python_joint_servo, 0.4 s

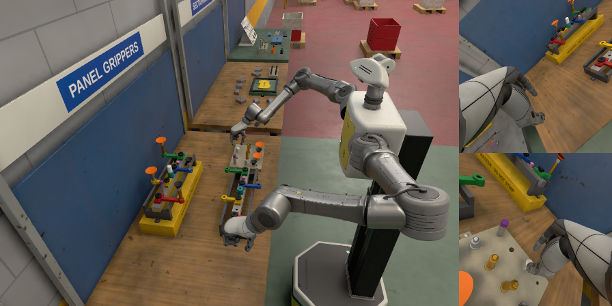R joints 56 73 -84 102 49 -28 46, 664 -364 92, 0 0 -100, 94 35 0, 18, tips 15 27 134, 16 75 135, 7 47 80, -11 43 71. L joints 92 117 -101 121 95 -40 11, 502 551 333, 0 0 -100, -98 20 0, 26, tips 14 -21 134, 16 -80 136, 7 -47 80, -11 -44 71. Torso joints 844. Base. Camera 380 1150 1134, 18 -79 -58, -98 -18 -5
right.servo_j([0.973, 1.272, -1.472, 1.778, 0.853, -0.488, 0.800])
right.gripper.move(0.018)
right.move_thumb(0.015, 0.027, 0.134)
right.move_index(0.016, 0.075, 0.135)
right.move_middle(0.007, 0.047, 0.080)
right.move_ring(-0.011, 0.043, 0.071)
left.servo_j([1.608, 2.042, -1.759, 2.110, 1.659, -0.701, 0.184])
left.gripper.move(0.026)
left.move_thumb(0.014, -0.021, 0.134)
left.move_index(0.016, -0.080, 0.136)
left.move_middle(0.007, -0.047, 0.080)
left.move_ring(-0.011, -0.044, 0.071)
torso.move(0.844)
base.move(0.000, 0.000, 0.000)

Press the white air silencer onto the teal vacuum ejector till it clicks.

right.servo_j([0.965, 1.272, -1.477, 1.752, 0.865, -0.467, 0.777])
right.move_thumb(0.014, 0.027, 0.134)
right.move_index(0.016, 0.075, 0.136)
right.move_middle(0.007, 0.047, 0.081)
